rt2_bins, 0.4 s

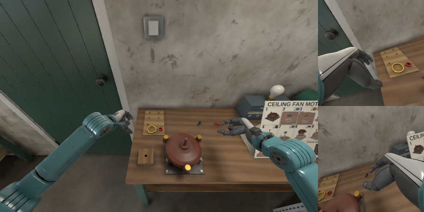R 461 -276 202, 43 63 -65, 82 -57 0, 20, tips 15 22 124, 15 72 125, 6 44 74. L 530 149 133, 15 -36 -92, -97 -21 -7, 68, tips 15 -6 125, 24 -89 126, 6 -89 125. Base. Head 0 43. Camera 137 0 630, 73 0 -68, 0 -100 0

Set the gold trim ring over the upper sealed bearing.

0 128 128 128 128 128 128 200 128 128 128 128 128 128 128 128 128 153 81 93 171 142 96 73 128 128 128 128 128 128 128 128 128 128 128 128 128 128
